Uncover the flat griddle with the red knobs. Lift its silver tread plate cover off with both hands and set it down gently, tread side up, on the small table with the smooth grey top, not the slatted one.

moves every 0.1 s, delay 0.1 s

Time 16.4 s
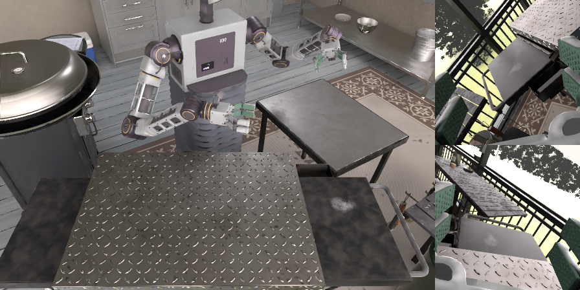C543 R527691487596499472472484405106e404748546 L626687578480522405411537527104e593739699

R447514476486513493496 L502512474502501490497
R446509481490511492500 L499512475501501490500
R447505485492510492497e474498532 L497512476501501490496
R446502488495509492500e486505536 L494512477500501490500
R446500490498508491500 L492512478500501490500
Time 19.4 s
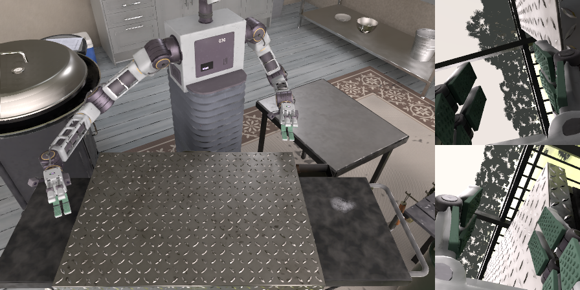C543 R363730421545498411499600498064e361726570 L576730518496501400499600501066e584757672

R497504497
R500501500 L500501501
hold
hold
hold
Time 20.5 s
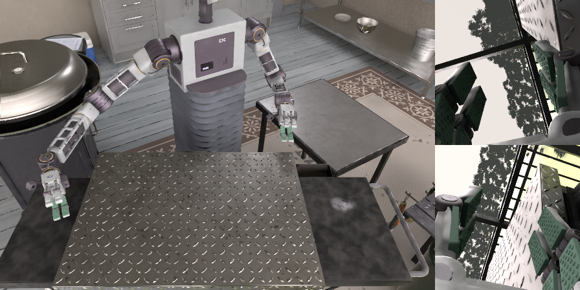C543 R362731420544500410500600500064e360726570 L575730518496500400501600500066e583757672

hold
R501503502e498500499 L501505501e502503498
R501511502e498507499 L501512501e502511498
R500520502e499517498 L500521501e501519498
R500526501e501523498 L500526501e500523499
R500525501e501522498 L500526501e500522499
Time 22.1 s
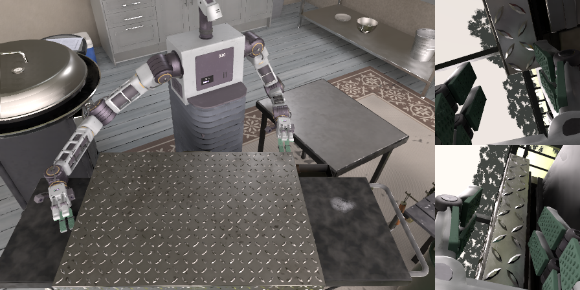C543 R362749420544500410500600500064e360744570 L575749518497500400501600500066e584776672

R503502496 L501504497
R505504489 L502508492499500501500
R508505482 L502510487
R509505480 L502510485
R509503480 L502506485
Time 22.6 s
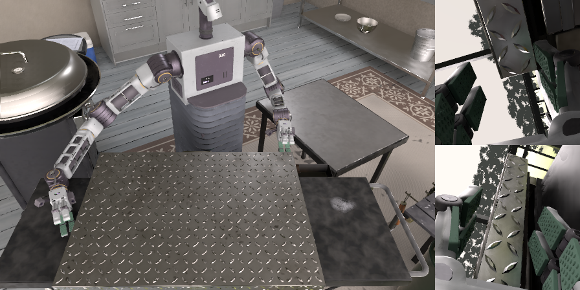C543 R364751415544500410500600500064e362744565 L576752514497500400500600500066e583777669

R509501481 L501503485
R510499482 L499501487
R509499484 L499501488
R507499487 L500501490
R505500491 L500501492
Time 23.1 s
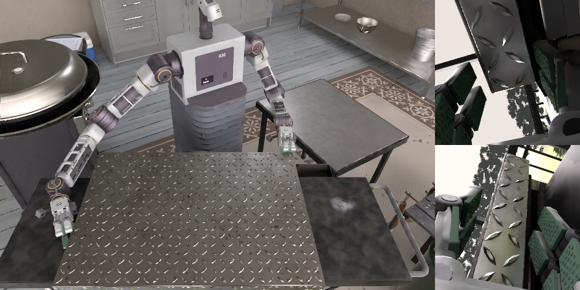C543 R369752405544500410500600500064e366743554 L576753506497500400500600500066e583778662

R503500496 L500501497
hold
R501499501
R501500501500500500460 L500501501500500500460
R501500501500500500460 L500501501500500500460
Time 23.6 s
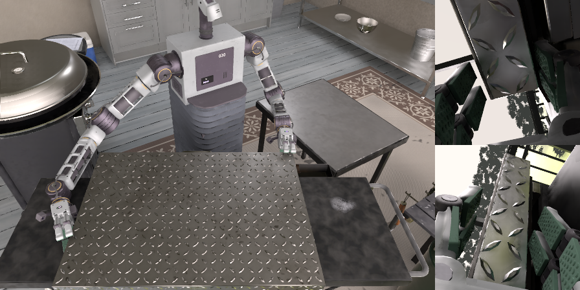C543 R370752402544500410500600500064e368742551 L576753504497500400500600500066e583778659

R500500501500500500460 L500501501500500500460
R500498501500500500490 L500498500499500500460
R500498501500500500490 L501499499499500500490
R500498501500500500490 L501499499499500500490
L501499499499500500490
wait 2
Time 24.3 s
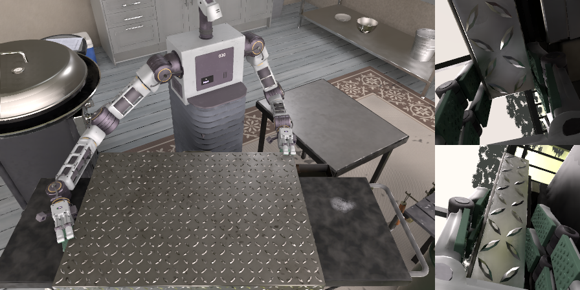C543 R371752402544500410500600501049e368742551 L576753504497501400500600501050e582778660

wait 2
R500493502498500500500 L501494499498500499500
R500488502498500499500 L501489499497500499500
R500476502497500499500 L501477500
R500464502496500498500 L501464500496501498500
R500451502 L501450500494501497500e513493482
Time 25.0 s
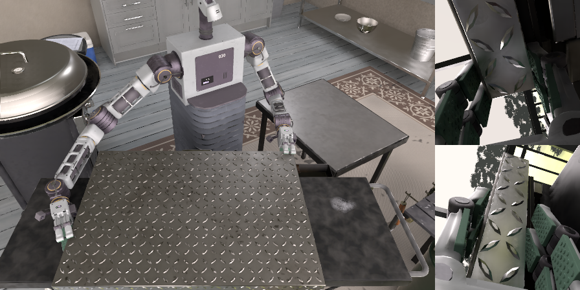C543 R370749402544501410500600501049e366741552 L576750504497502400498600503050e582778659

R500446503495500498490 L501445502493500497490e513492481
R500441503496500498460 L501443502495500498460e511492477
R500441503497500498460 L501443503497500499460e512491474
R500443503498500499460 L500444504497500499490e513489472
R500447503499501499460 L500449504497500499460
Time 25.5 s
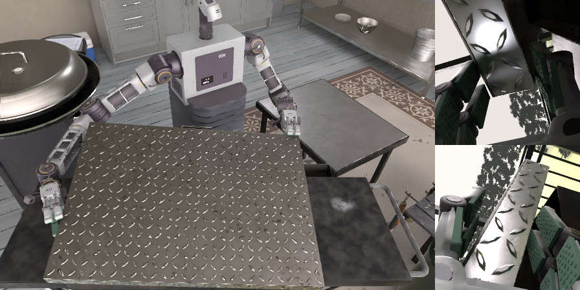C543 R370723401545497411501600498059e360730554 L576723503497498400500600498057e589774650

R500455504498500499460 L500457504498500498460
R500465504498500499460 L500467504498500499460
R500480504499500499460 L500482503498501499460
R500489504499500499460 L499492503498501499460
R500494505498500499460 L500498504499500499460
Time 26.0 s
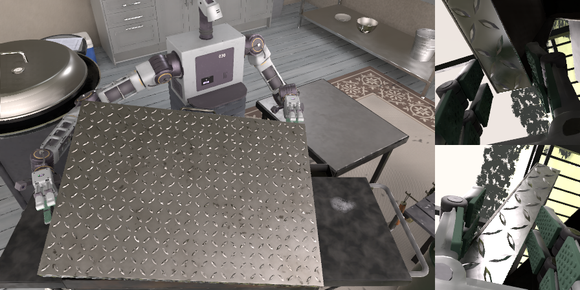C543 R371707401545498410502600498057e357721553 L576708503497497400501600497042e593770641

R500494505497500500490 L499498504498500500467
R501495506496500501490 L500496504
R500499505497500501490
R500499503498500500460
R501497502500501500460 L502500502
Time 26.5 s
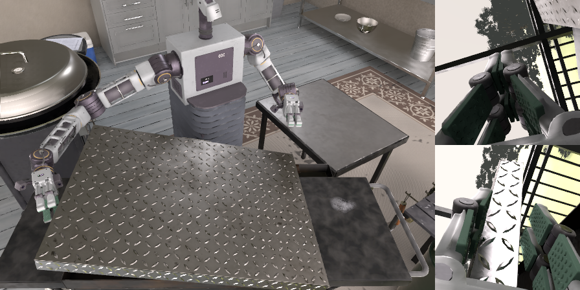C543 R370707402545498411501600498028e357721553 L576707504497496400502600496000e593770641

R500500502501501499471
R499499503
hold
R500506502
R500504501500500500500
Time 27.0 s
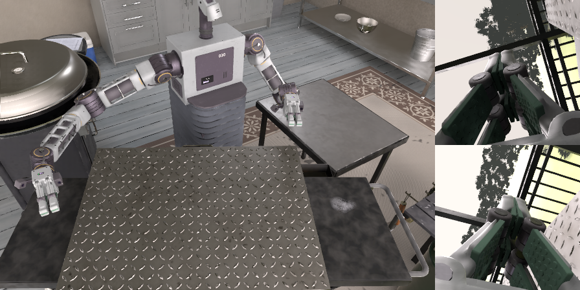C543 R370707402544498410502600499000e356720553 L576706504497496400502600496000e593770641

hold
R500501502500500501540 L500500501499500499540
R500502502502499502540 L501500502497499494540
R500504501505497503540 L502500502494498488540
R500506501509496506540 L504500502491496479540
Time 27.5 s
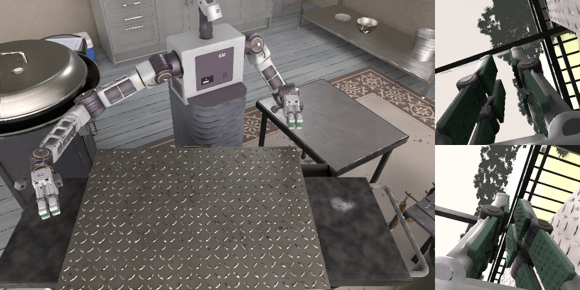C543 R370708401545500411500600501018e357720553 L576706504497494400507599493028e593770641

R499507503512495508537 L507500501489494472527
R498508506514494509500 L510501500488492467500
R496509510514493509500 L513502500488491465500
R495510515513493509500 L515503498489490463500
R494512520512494509500 L517504496490489462500
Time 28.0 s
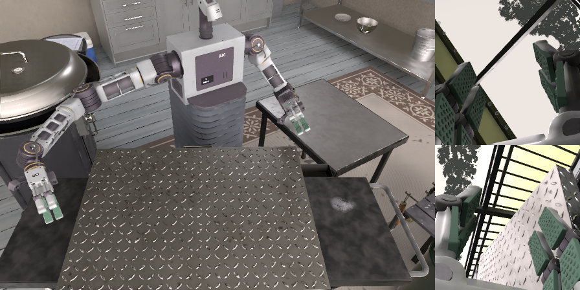C543 R368713404553529420483596523065e356708549 L582706503500473404565573480065e596769647

R494513523510496506500 L519505494492488463500
R494513524506497504500 L521507493493487463500
R495513524 L522508490494487462500
R497514524500500500500 L523511488495488462500
R498515523499501498500 L522512486497489462500
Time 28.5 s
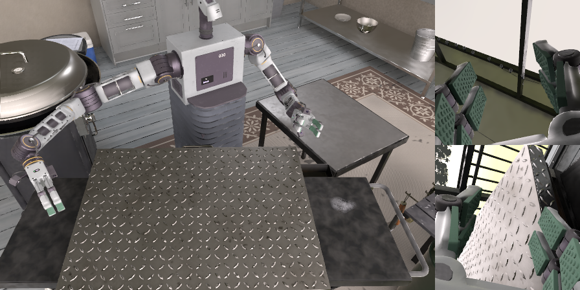C543 R365719415554540426475592531065e354713554 L591709499499463407598518492065e597768647

R499515521497502497500 L521515485498490462500
R500516520496502497500 L520517483499491461500
R500518520495503496500 L517520481500492462500
R500518519493503495500 L513522480501494461500e510486484
R501519518493503495500 L508525479503496461500e512484483
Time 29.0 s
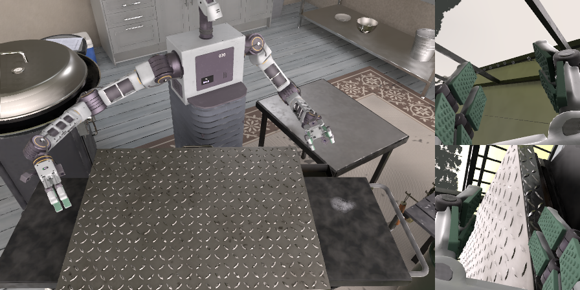C543 R364728425552532421482595527065e353727566 L601718489488466407586450507065e600764641

R502519517492504495500 L502528479504499460500e514481482
R502520516492504494500 L497532479504501461500e515479481
R502519515492504494500 L492532482504504464500e514479481
R502517513493504495500 L488531485505506467500e512480482
R501515511494503496500 L486527488505507473500e509482484
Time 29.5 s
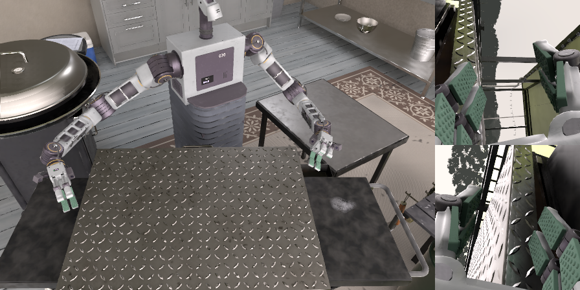C543 R365738433548516414493599514065e357744579 L600734479469488406534406501065e605757633

R501511508495502496500 L486522491504507479500e506484485
R501508506496502497500 L487517495503506485500
R501507505497501498500 L490512497502504489500
L495507499501502494500
hold
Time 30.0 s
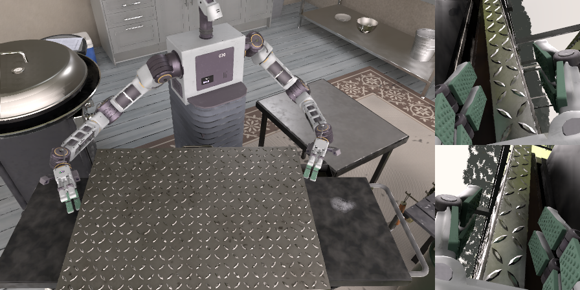C543 R365743436546507411498600507065e363753584 L594743474458505409503400494065e608751627

hold
L500500502
L500500501500500500500
R500504495500500499500 L498502495501500499500
R501508486501501499500 L496503487502501498500
R502509480501501499500 L493504481
R504508478 L492503480
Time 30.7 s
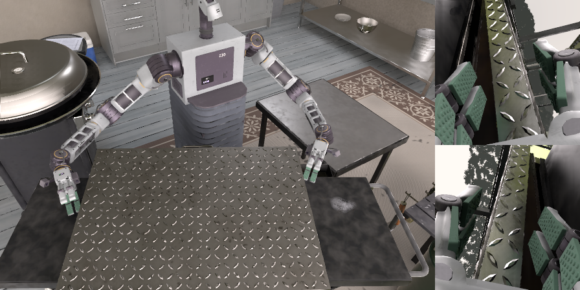C543 R365745433545507411499600508065e364754581 L593744472458507410501400492065e607749623

R506505479500500500500 L491503480
R509503481 L491502481
R509501483 L491501483
R509501485 L492501485
R507500488 L494501488
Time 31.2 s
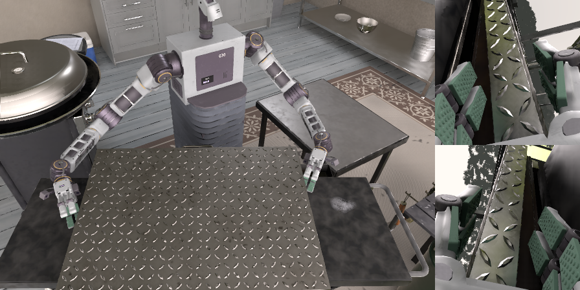C543 R369748422545507411500600508065e366752571 L588745461457508410500400491065e602748613

R505500492 L496501491
R503500497 L498501496
hold
hold
L501500502500499500460
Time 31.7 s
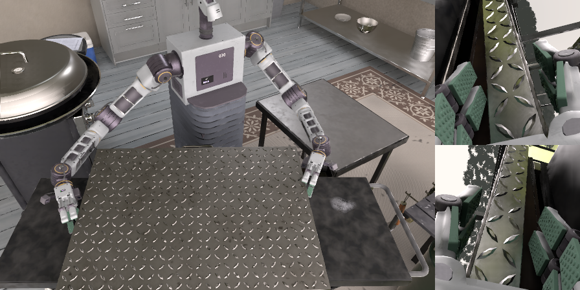C543 R371748417545508411500600508065e366751567 L586746456457508410500400491065e599747608

L501500502500499500460
R501500501 L501500501500500500460
L500498501500500500460
L500498501499500500490
L498498500499500500490
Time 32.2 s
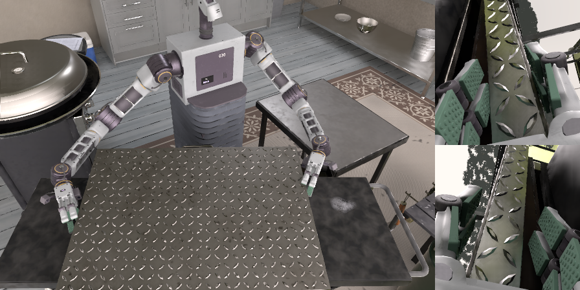C543 R371748417545508411500600508065e366751567 L586746456458508410500400491050e599747608

L496498500499500500490
L493498499
L491498499
hold
hold
hold
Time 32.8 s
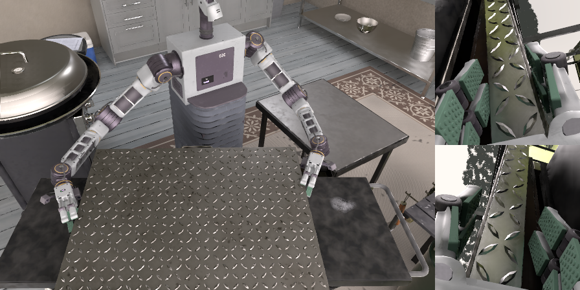C543 R371748417545508411499600509065e366751567 L585746456459509409500400491050e599746608

R501500501500500499460
R501500501500500499460
R501500501500500500460
R502498501499500500460
R502500501500500500490
